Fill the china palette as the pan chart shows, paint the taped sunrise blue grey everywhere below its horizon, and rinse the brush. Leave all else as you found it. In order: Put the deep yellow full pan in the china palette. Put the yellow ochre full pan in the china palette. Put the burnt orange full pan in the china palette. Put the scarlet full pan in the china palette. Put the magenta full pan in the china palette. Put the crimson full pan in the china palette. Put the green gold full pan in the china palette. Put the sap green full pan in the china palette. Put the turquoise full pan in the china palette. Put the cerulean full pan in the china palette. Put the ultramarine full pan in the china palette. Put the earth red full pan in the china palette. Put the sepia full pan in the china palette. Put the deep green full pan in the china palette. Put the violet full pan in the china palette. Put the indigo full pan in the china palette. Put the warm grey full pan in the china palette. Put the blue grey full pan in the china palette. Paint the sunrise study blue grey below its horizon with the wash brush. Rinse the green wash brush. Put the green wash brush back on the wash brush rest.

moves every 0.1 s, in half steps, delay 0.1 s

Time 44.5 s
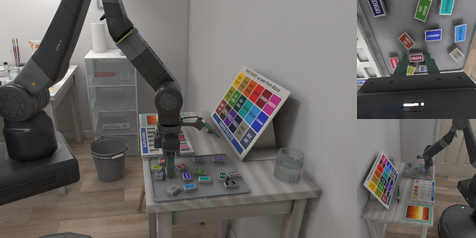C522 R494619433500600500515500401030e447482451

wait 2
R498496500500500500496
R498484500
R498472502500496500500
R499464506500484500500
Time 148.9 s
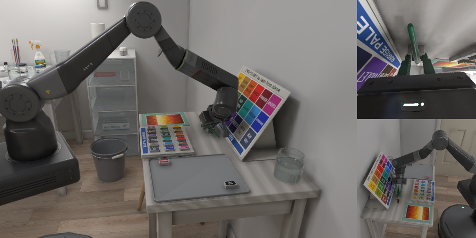C522 R532618516485570570406510469026e473512472

hold
hold
hold
R498490500
R498474500
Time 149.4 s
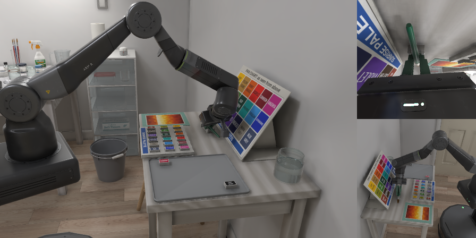C522 R532618516485570570406510469013e472512472

R498452498494498497500
R497434495485492494500
R501422490477486493500
R509422481471484490500
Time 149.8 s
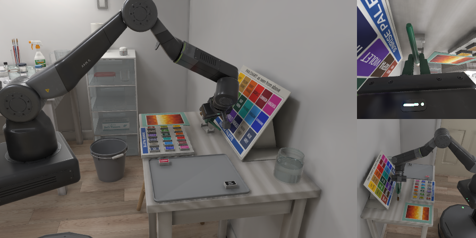C522 R532607516484575564407511465013e466504474

R514428470469482488500
R520434458469482488500
R525440453470482486500
R527442449470482484500
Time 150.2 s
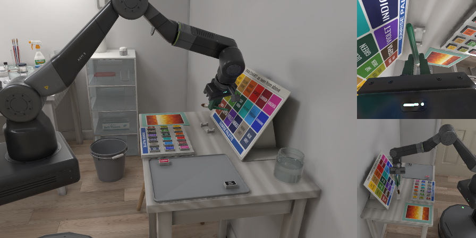C522 R536593508484589544413509451013e461498475

R527444447470482484500
R528450443472484484500
R530460440472482482500
R535464434472482480500
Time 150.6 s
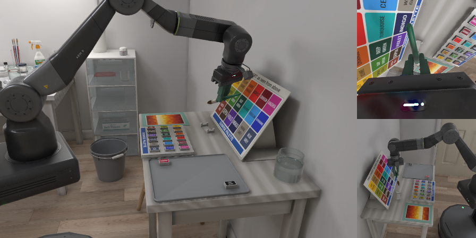C522 R543582497491597522421507438013e459496475

R536470432473482478500
R537474432475482478500
R537480432475482476500
R538484430475484476500
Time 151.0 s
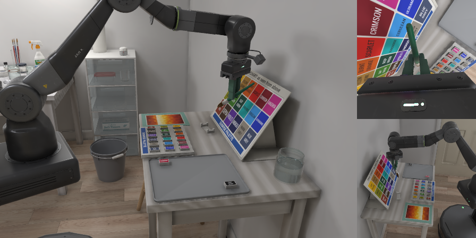C522 R551576482505600503432505427013e458494473

R538488428477484475500
R538490428477482475500
R538492428477482473500
R538494430479482473500
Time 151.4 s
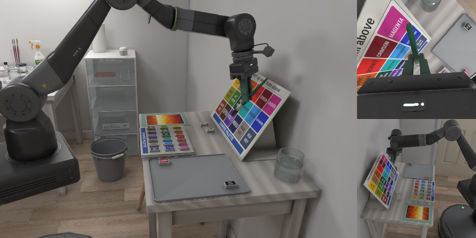C522 R560574467523597488443503418013e457492470

R538496428481482473500
R538496428482482471500
R538496430482482469500
R538496430484482470500
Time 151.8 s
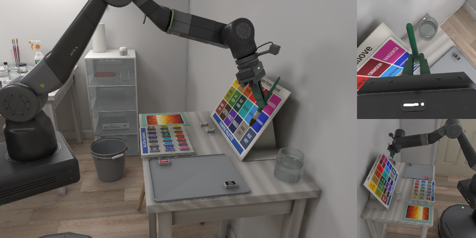C522 R569573451544587479455502411013e456490465

R538498430486484470500
R537498432486484470500
R532496444489486474500
R520496460493490481500
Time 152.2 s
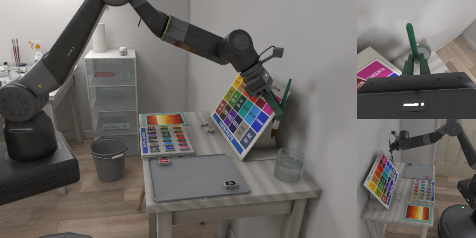C522 R577573437564574477466500406013e457491458

R509496479495494489500
R503498492
hold
hold
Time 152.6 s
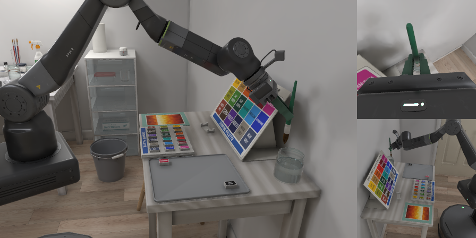C522 R580573433569569478470500405013e458491456

hold
hold
hold
R496496501
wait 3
R509500495
R521506491
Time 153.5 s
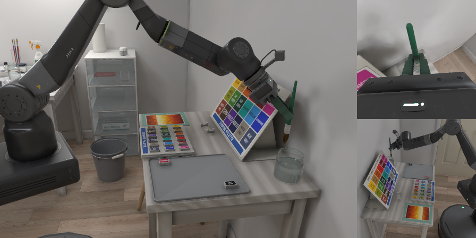C522 R580573432569569478470500405013e458492456

R525536491
R519566495
R508584497500500498500
R500584498
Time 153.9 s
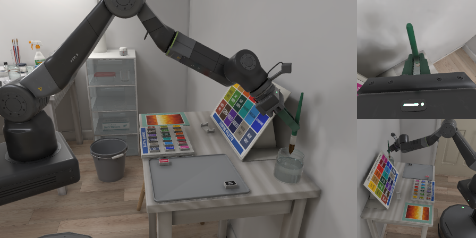C522 R585585431569569478470500405013e465499455

R498566500
R498540502
R496502501
R496470501
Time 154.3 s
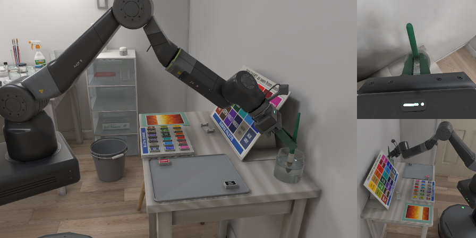C522 R585595431570568478470500405013e469504454

R496434501
R494412501
R477408507500502500500
R458422514500504500500
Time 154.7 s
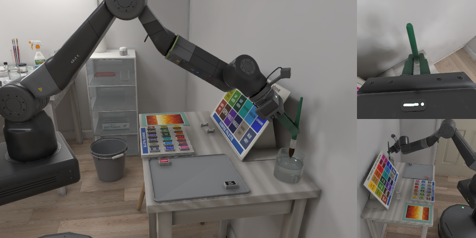C522 R583579431570568478470501405013e462496455

R430458523500506500500
R407496528500508500500
R397514532500510500500
R397516532500510500500
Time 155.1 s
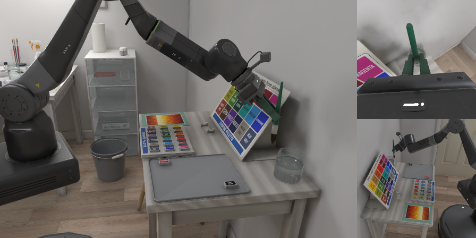C522 R566575437568568474464500407013e450485457

R397518532500508500500
R397518532500508502500
R397516532500508502500
R397516532500510500500
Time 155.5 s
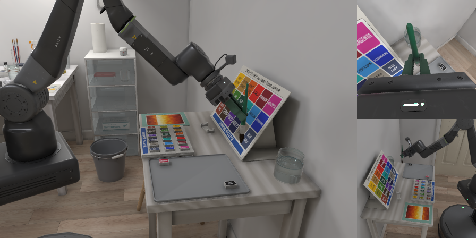C522 R545579444566568469458500409013e439477458

R397518532502510500500
R397518530502510500500
R397516530500510500500
R397516532500508500500
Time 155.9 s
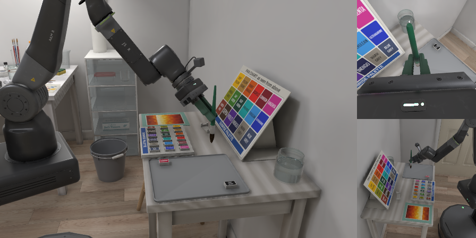C522 R523582451564568465452500412013e429472461

R397516532500508502500
R397516530500510502500
R399516531500510500500
R399518533500510500500
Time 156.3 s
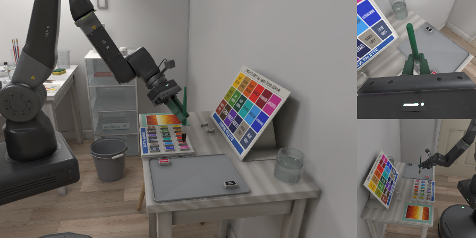C522 R501586457562568461447500415013e421469465

R401518531500510500500
R407516528500508502500
R431512521502506502500
R456508514500504500500
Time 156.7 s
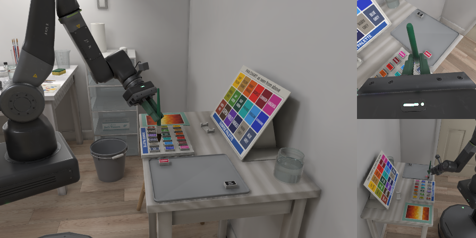C522 R482589463560568458442500419013e414467470

R479504505500504500500
hold
hold
hold
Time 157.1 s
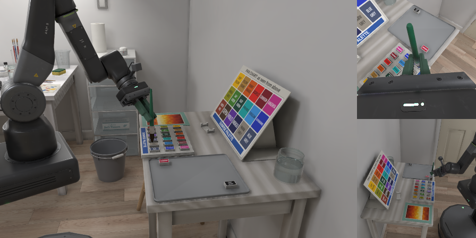C522 R480590464559568457441500420013e414467471

hold
hold
R500500500
R502502500
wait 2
R498498500
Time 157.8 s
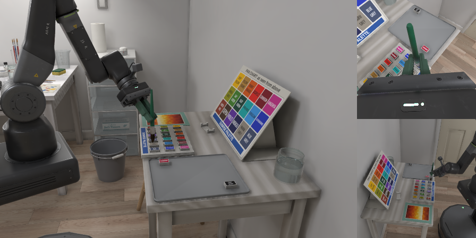C522 R480590464559568457441500420013e414467471

hold
R500504498
R505510497
R507520495
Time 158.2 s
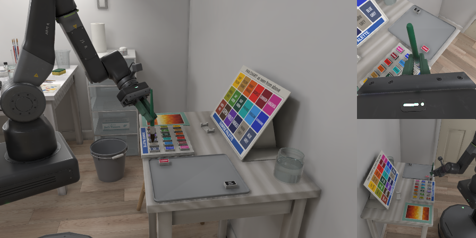C522 R480591464559568457441500420013e416468471

R509526493
R505524495
R503516496
R496506497
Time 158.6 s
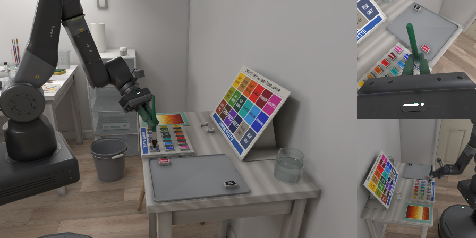C522 R482595463559568457440500420013e422470473

R496504497
R500504502
R503504505
R500504502
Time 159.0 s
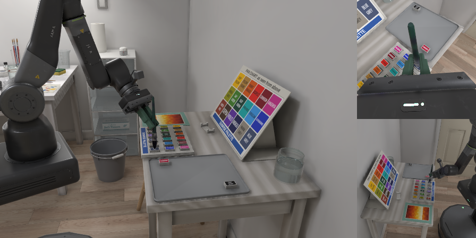C522 R482596463559568456440500420013e422470473

R497504495
R497504495
R500500500
R501488504500498502500
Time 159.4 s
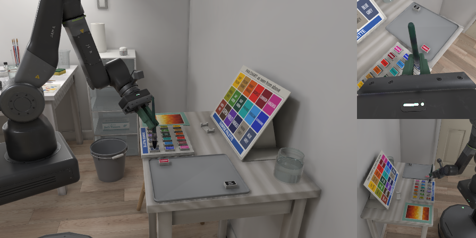C522 R482596463559568457441501420013e422470473

R501474510500496502500
R497468538500486500500
R494470572500474498500
R493482598500466500500
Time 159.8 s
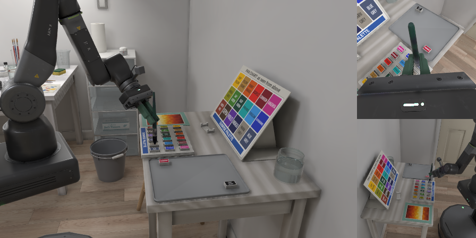C522 R482591468562568461447500415013e414467472

R493492608502464500500
R495500610502464500500
R495500610500464500500
R495500612500464500500
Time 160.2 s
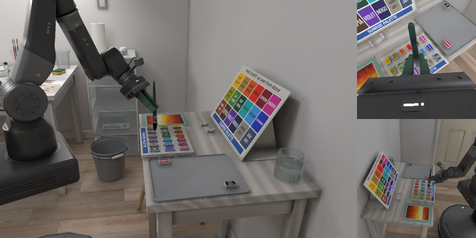C522 R481589491570568478470500405013e411468478

R492500614500464500500
R493500612502464500500
R493504608502464500500
R496524588500466500500
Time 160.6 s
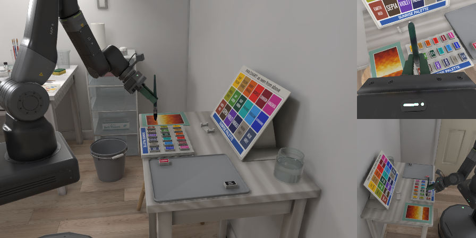C522 R479589515573568497496500400013e411469485

R497546566500468500500
R497550534502478500500
R499540510502490500500
R500526498
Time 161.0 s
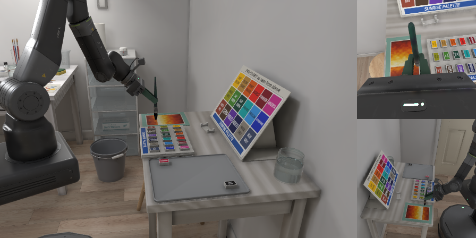C522 R479598527572568511514500401013e419474491

R500518498
hold
R498502498
hold
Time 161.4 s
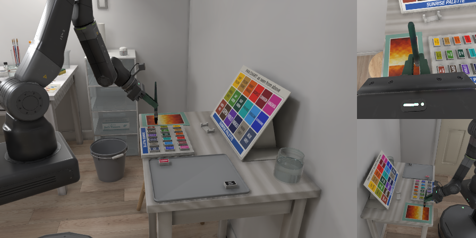C522 R479601527573568511515500401013e422476492

hold
R496502514
R494502531
R492502543
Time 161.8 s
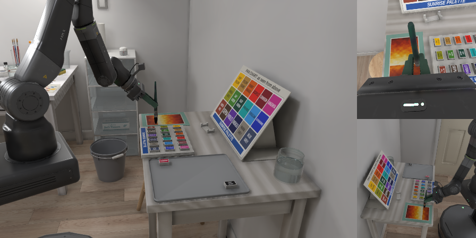C522 R478601530573568511515500401013e421476494

R492502543
R492502543
R492502541
R492502541
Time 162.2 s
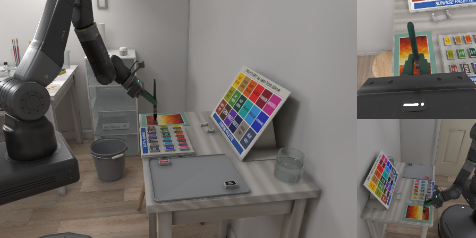C522 R477601539573568511515500401013e418478500

R492502541
R492502543
R492502543
R492502543
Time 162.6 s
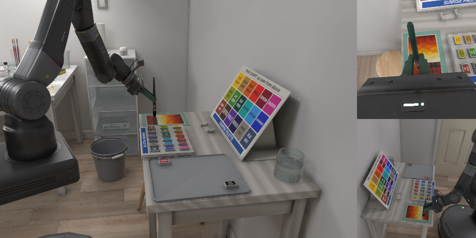C522 R475601548573568511515500401013e415480506

R493502539
R495498524
R495492509
R486492496
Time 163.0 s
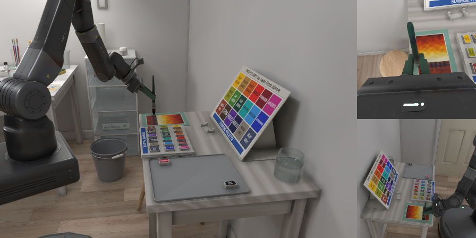C522 R474600554572568511515500401013e413481508

R477496491
R481502493
R493506495
R500506482
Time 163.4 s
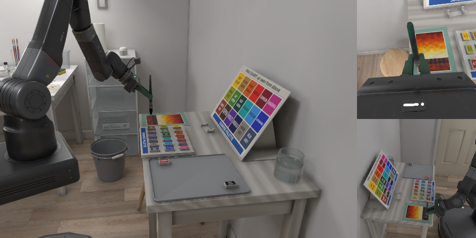C522 R471601553572568511515500401013e412480508

R505502464
R506502454
R508502455
R506502454498500502500
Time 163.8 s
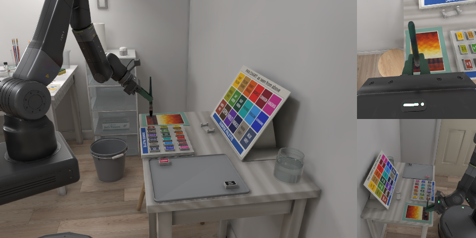C522 R472601545573568512515501401012e414479504

R506502454
R507502452
R506502454
R506502454
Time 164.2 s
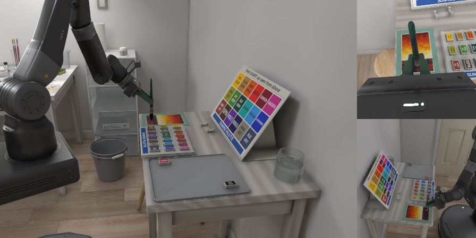C522 R473601536572568511515500401012e417477499

R508502455
R508502455
R506502456
R504498470
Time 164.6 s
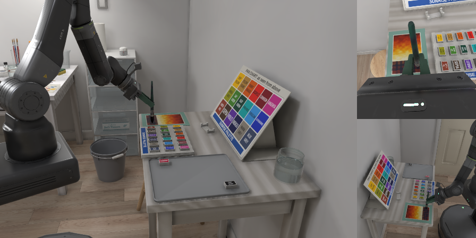C522 R475601528572568511515500401012e419475493

R500494488
R486492496
R474496496
R480502497
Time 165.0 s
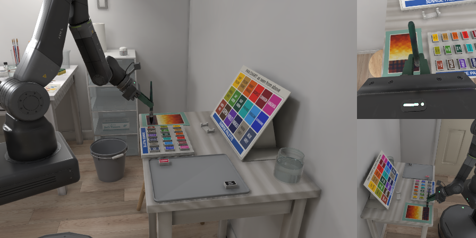C522 R472600526572569511515500401012e418474492

R492508501
R496506516
R496502532
R494502542
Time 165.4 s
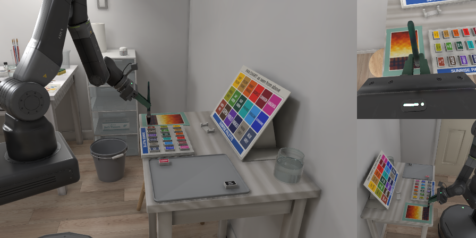C522 R471601529572568511515500401013e417475495

R492502543
R492502543
R492502543
R494502544
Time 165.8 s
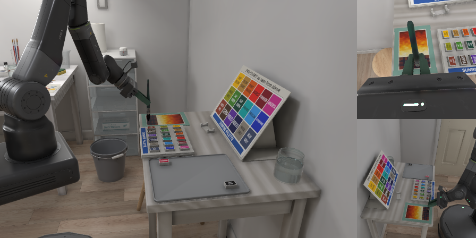C522 R470601538572568510515499401013e414477501

R492502543
R492502541
R492502543
R494502544
